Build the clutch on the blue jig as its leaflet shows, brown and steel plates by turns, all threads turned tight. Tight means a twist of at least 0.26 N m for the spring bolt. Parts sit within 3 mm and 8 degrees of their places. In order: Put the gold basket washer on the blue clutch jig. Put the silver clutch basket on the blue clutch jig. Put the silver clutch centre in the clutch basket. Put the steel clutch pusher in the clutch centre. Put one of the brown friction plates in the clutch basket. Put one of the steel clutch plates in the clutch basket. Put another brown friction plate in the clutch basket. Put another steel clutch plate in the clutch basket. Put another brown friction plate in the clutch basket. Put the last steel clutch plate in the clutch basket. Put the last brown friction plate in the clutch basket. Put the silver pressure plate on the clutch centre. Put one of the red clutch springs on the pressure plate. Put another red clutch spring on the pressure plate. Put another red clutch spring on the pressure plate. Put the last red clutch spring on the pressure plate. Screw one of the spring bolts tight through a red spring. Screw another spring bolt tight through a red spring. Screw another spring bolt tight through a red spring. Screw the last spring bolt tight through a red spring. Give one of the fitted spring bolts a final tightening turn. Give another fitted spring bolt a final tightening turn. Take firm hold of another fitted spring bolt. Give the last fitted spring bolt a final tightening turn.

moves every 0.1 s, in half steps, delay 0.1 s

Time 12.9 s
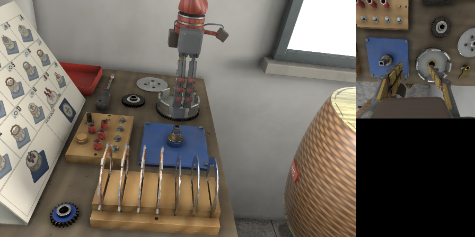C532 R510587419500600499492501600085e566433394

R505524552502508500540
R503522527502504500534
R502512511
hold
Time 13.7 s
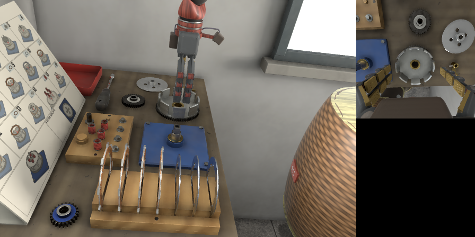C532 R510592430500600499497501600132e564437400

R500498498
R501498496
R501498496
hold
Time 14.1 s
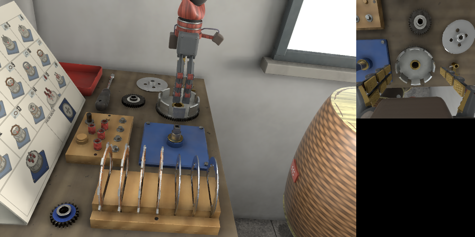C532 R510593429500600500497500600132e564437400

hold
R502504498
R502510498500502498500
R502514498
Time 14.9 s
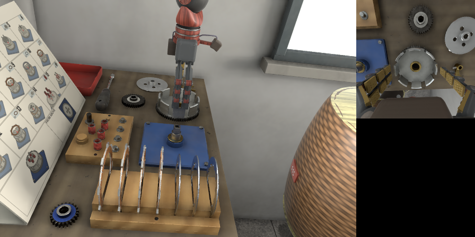C532 R510598429501600500498500600132e561441401

R502514498
R500512498
R502512498
hold
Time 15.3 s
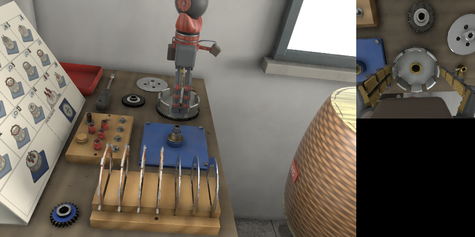C532 R510601429501600500498500600132e560442401

R502500500
hold
R502496500502500500480
hold
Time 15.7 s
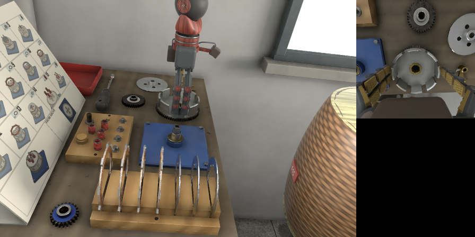C532 R510602429501600500498500600132e559443402

hold
hold
hold
hold
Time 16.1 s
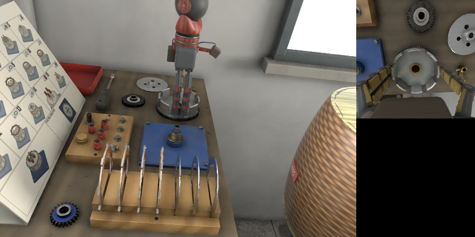C532 R510601429500600501498500600123e559443401

hold
hold
hold
hold
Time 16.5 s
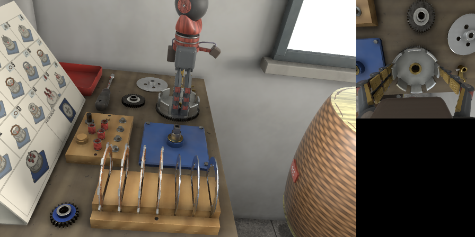C532 R510601429500600501498499600123e559443401

R500498498
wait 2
R502484498
R502466498
R499444492500500502500
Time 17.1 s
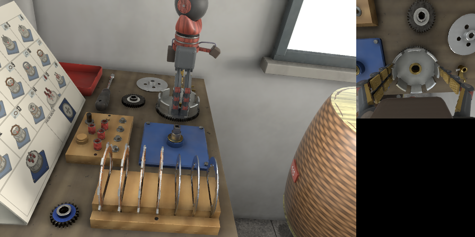C532 R510601429501600500498500600123e559443401

R500432478
R500426445
R499432414
R498446392
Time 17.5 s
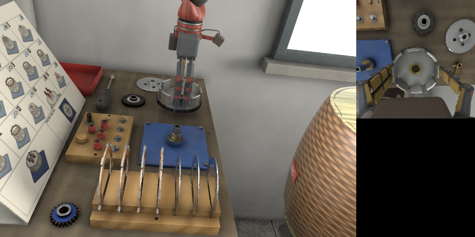C532 R510591424500600500498500600123e565435396

R497462382
R497474386
R496482398
R499488416
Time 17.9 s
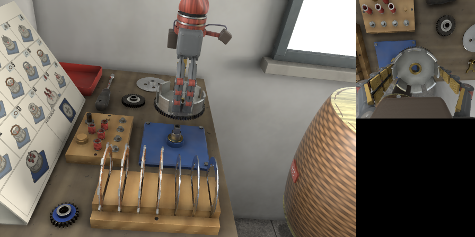C532 R509583399500600501498499600123e569428380

R500490433
R500492453
R501492472
R500492488
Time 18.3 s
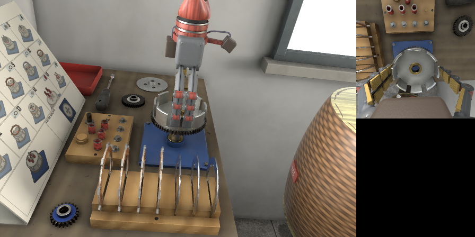C532 R509582387500600501498499600123e569427375

hold
hold
hold
hold
hold
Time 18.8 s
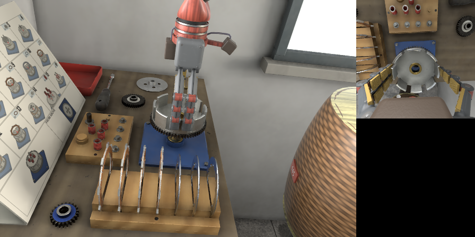C532 R508583385500600500498500600123e569427375

R504490503
R503490505
hold
hold
hold
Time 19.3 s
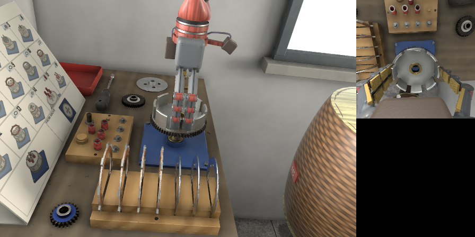C532 R509582385500600500498500600123e569427375

R502502500
R502512500
R502514500
R502506502
R502502502
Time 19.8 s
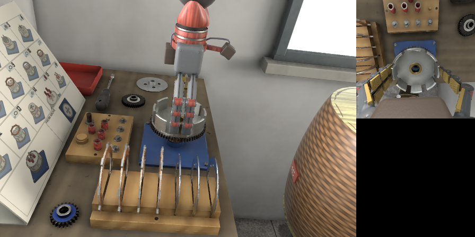C532 R508586385500600500498500600123e567429375

R504500503
R504498501
hold
R502492500
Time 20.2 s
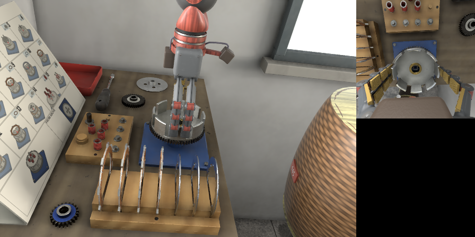C532 R508588385500600500498500600123e566430375

hold
R502492502
R504502503
R504510501
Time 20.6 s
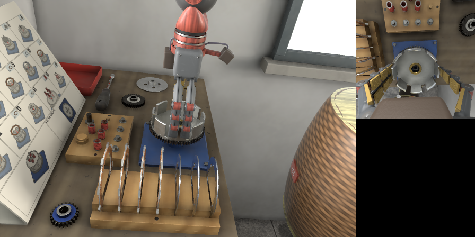C532 R508588385500600500498500600123e566430375

R504516501
R502516500
R502512500
R502514500500500500510
